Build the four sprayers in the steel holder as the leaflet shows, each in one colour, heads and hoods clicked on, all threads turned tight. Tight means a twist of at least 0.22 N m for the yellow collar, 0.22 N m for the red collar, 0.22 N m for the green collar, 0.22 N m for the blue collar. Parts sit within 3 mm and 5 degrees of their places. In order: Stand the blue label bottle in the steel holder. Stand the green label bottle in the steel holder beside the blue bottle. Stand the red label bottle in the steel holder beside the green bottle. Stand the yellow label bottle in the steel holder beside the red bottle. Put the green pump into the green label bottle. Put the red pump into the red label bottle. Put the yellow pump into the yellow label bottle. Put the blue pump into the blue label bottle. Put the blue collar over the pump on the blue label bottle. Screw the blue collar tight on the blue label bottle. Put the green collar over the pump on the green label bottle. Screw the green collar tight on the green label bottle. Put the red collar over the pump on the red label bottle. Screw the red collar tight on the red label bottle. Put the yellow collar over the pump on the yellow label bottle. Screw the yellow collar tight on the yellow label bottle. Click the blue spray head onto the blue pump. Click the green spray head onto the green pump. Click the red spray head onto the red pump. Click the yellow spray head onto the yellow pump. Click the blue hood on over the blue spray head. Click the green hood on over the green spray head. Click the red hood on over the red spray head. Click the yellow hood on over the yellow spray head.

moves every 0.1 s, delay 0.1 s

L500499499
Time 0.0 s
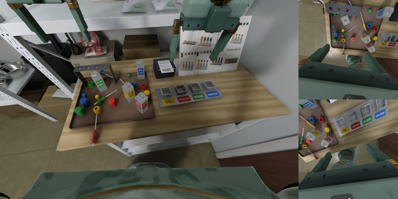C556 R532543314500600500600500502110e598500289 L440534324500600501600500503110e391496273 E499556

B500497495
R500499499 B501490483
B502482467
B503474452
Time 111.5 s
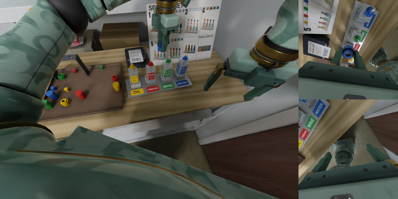C560 R561565293500600500595500469110e620512252 L516566354499600499542500409035e449525325 E518560

L560501502501461499500
L548505501501470499500
L534507501501480499500
L519508501501489499500
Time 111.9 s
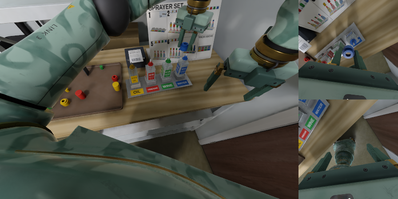C560 R561565293500600500595500469110e620512252 L539566355499600500582500442035e478521316 E518560

L509508500500495499500
hold
L500502499500500500500
hold
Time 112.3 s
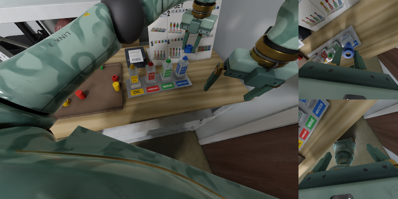C560 R561565293500600500595500469110e620512252 L543569355500600500586500449035e486523311 E518560

hold
L500499500
hold
hold
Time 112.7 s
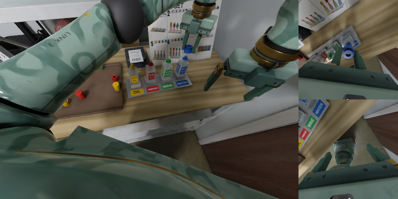C560 R561565293500600500595500469110e620512252 L543569355500600500586500449035e486523311 E518560

hold
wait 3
L499504499
L499509499
L499513500
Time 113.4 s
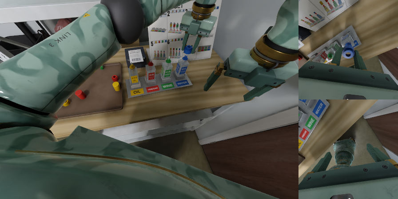C560 R561565293500600500595500469110e620512252 L543570355500600500586500449035e486523311 E518560

L500515500
L500517499
L500516499
L500512499
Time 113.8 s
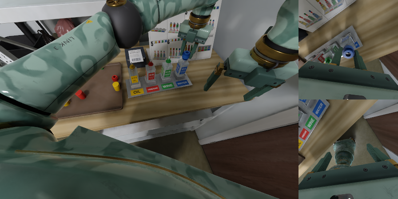C560 R561565293500600500595500469110e620512252 L543577355500600500586500449035e485527313 E518560

L499507500
hold
hold
L500501499500521499500
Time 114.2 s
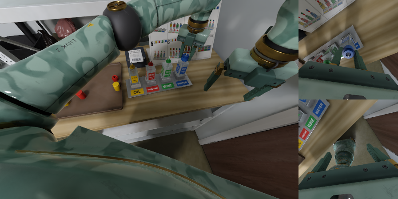C560 R561565293500600500595500469110e620512252 L543580355500600500586501449035e484529313 E518560

L500501499500543499500
L501501500500550499500
L501501499500550499500
L500501499500550499500
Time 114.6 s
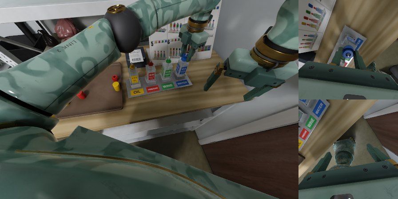C560 R561565293500600500595500469110e620512252 L543580355500600501541501409035e484530313 E518560

L500501499499551499500
L500501499499551499500
L500501499500551500500
L500501499500551500500e502500498
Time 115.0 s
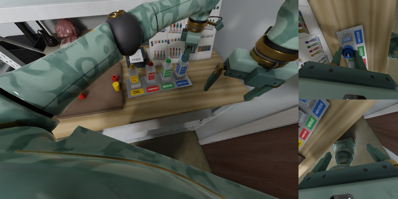C560 R561565293500600500595500469110e620512252 L543580355500600500466500406035e484533313 E518560

L500501499500550499500
L500501500500550499500
L500501500500550500500
L500501499501550500500
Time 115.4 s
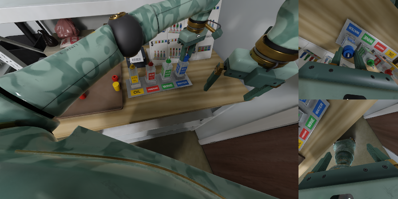C560 R561565293500600500595500469110e621512252 L543580355500600500410500456035e485533313 E518560

L500501499501550499500
L500500500500551499500
L501501500500551499500
L501501499501550499500
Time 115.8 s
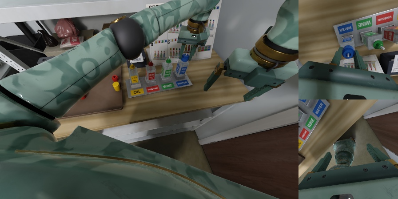C560 R561565293500600500595500469110e621512252 L543580355500600500405500532035e486535312 E518560

L501500499501550499500
L501500500500550499500e500499500
L501501499500548499500
L500500499500539499500
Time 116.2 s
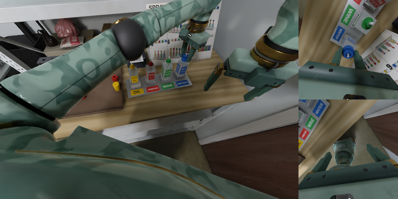C560 R561565293500600500595500469110e620512252 L543580355499600500454499589035e486535312 E518560

L500500499499528499500
L500500499499515499500
hold
L500500499
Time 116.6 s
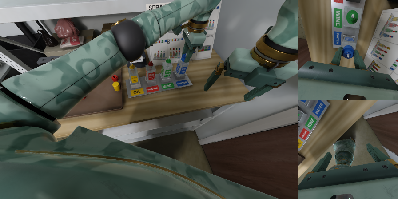C560 R561565293500600500595500469110e620512252 L543580355499600500488500599035e486536312 E518560

hold
L500500499500497500511
L500500499499479500500
L499500500499460500500
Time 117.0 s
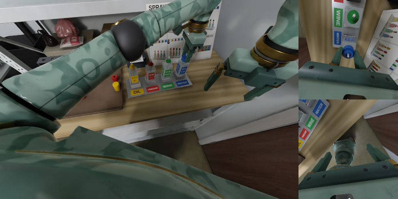C560 R561565293500600500595500469110e620512252 L543581355499600500481499598046e486536312 E518560

L500499500500452500500
L500499499500451500500
L499500499499451501500
L499500500499450501500
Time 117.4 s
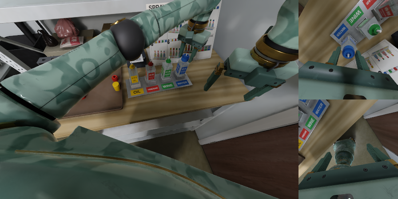C560 R561565293500600500595500469110e620512252 L543581355500600500421500561046e486536312 E518560

L500499499500450500500e498496502
L500499499500451500500
L499499499500451501500
L499500500499451501500
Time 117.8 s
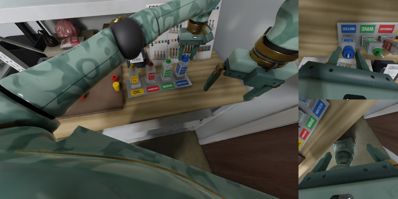C560 R561566293500600500595500469110e621513252 L543581355500600500401500489046e485535313 E518560

L500499500499451500500
L500499499500451501500e498495501
L499500499500451501500
L499499500499451500500
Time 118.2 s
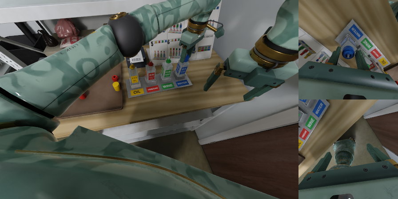C560 R561565293500600500595500469110e620512252 L543581355500600500436500423046e485533313 E518560

L499499500499450500500
L499500499499450501500
L500500499500451501500
L500499499500451500500
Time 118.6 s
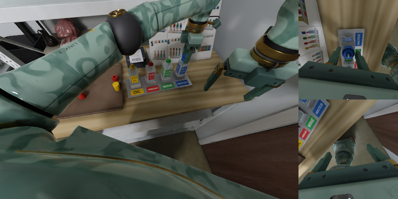C560 R561565293500600500595500469110e620512252 L543581355500600500507500400046e484532313 E518560

L499499500499451500500
L499499500499453501500e501493498
L500499499500461501500
L500499499500476500481
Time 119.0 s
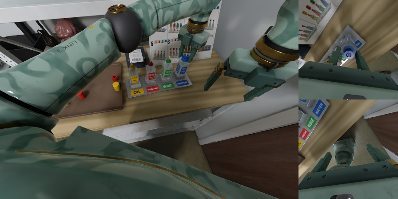C560 R561565293500600500595500469110e620512251 L543581355500600500572500430046e484530313 E518560

L500500499500507499500
L499500500500536499500
L500500499500548500500
L500500499501550500500
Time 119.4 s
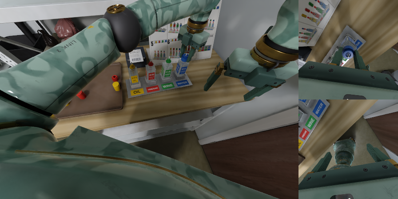C560 R561565293500600500595500469110e620512252 L543581355500600500555500416035e484530314 E518560

L500500499500549499500
L500500500500549499490
L500500499500549499500
L500500499500550499500e500501500
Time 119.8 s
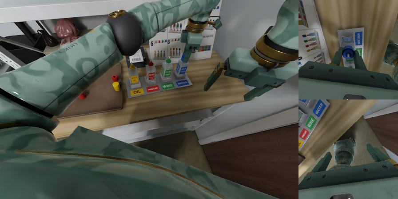C560 R561565293500600500595500469110e620512252 L543581355500600500481500402035e484532313 E518560

L500500499500550499500
L500500499500549499500
L501500499500549499500
L501500499500549499500
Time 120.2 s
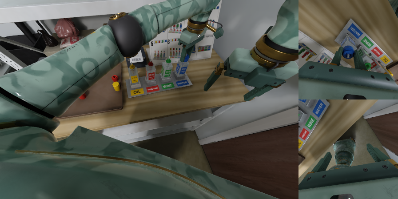C560 R561565293500600500595500469110e620512252 L543581355500600500419499442035e485533313 E518560

L500500499500549499500
L500500500500550498500
L500500500500550498500
L501500499500549499500e499499500
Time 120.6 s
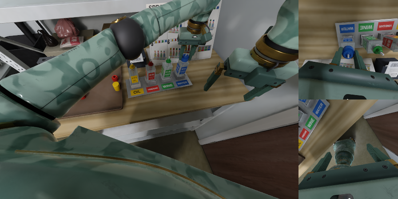C560 R561565293500600500595500469110e620512252 L543581355499600499401499515035e486535312 E518560

L501500499500549499500
L501500499500549498500
L500500499500550498500
L500500499499548498500
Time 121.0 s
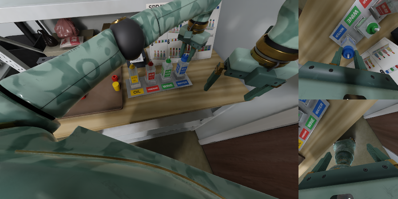C560 R561565292500600500595500469110e620512251 L543581355499600501438499579035e486535312 E518560

L501500499499538499500
L501500499499528499500
L500500499499515499500
hold
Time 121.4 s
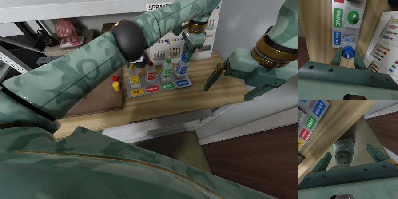C560 R561565292500600500595500469110e620512251 L543581355499600500487499599035e486536312 E518560

hold
L500500499499479500512
L500500499499458500500
L500499499499451500500
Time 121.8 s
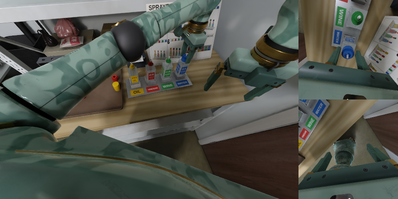C560 R561565292500600500595500469110e620512251 L543581355499600500466500594047e486536312 E518560

L499499499499450500500
L499499499500451501500e498495501
L500500500500451501500
L500499500500451500500
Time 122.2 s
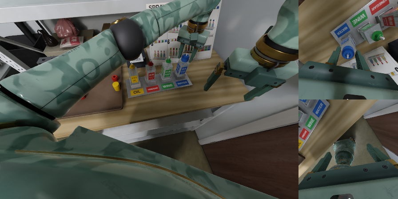C560 R561565293500600500595500469110e620512251 L543581355499600500410500544047e485536312 E518560

L500499499499451500500
L499499500499451501500
L500500499500450501500
L500500498500450501500
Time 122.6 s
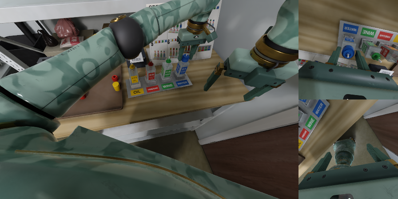C560 R561565293500600500595500469110e620512251 L543581355500600499405500470047e485534312 E518560

L499500499499451500500
L499499500499451500500e498494501
L500499500500451501500
L500499500500451501500
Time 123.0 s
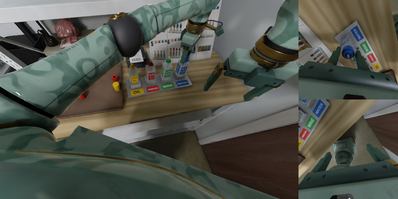C560 R561566293500600500595500469110e620513252 L543582355500600500452500412047e484534313 E518560

L500500499499451500500
L499499500499451500500
L499499500500451501500
R500499499 L499499499500451501500
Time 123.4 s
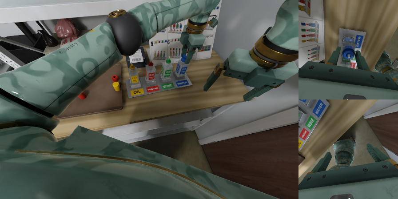C560 R561566293500600500595500469110e620513252 L543582355500600500526500403047e484532313 E518560

L500500499499452500500
L500500500499461500500e499494500
L500499499500476500480
L499499499500507500500
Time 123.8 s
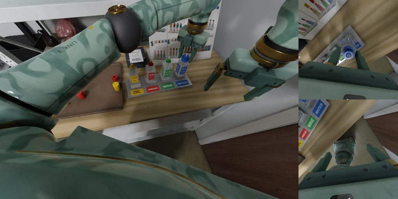C560 R561565292500600500595500469110e620512251 L543581355500600500579500438047e484530313 E518560

L499499499500536500500
L500500499500548500500
L500499499500550499500
L500500499500549499500
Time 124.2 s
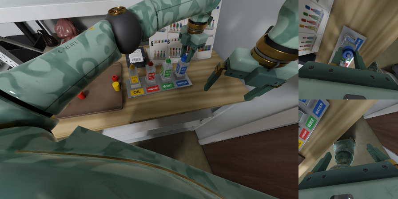C560 R561565292500600500595500469110e620512251 L543581355500600500537500407035e484531313 E518560

L500500499501549499500
L500499499501549499500
L500499499500549499500
L500500500500550499500e503500498
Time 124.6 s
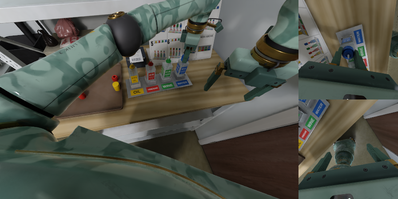C560 R561565292500600500595500469110e620512251 L543581355500600500463500407035e484533313 E518560

L500500499500550499500
L500499499501549499500
L500499500501549499500
L500499500501549499500
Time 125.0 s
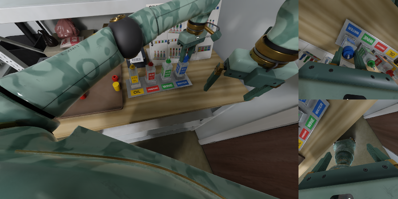C560 R561566293500600500595500469110e620513252 L543582355500600499409500459035e485535313 E518560

L501500500501549499500
L501500500501550499500
L501499500501550499500
L500499500500549499500
